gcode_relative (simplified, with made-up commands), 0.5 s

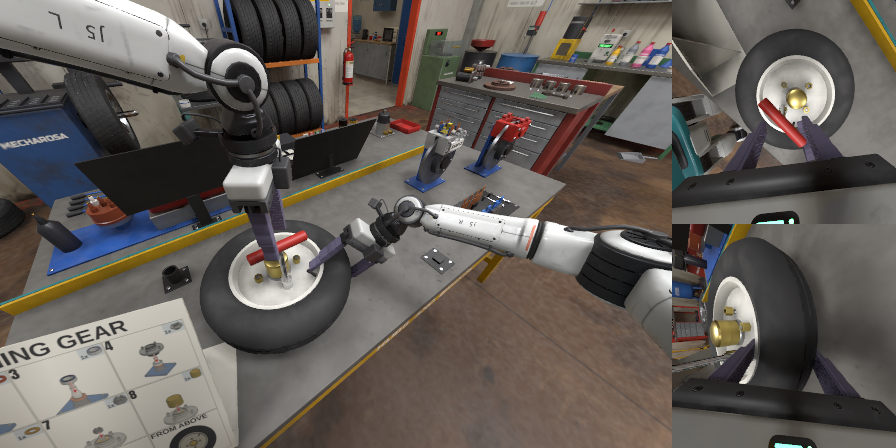R 497 18 877, -9 70 -71, 9 -71 -70, 94. L 442 113 1060, 2 1 -100, 100 1 2, 66. Base. Head 0 43. Camera 152 0 1367, 73 0 -68, 0 -100 0

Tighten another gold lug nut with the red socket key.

T1 G91 G1 X0.0 Y0.0 Z0.0 A0.0 B0.0 C0.0 S84.1
T2 G91 G1 X-0.8 Y-0.7 Z-28.9 A-0.4 B0.8 C-12.7 S25.8
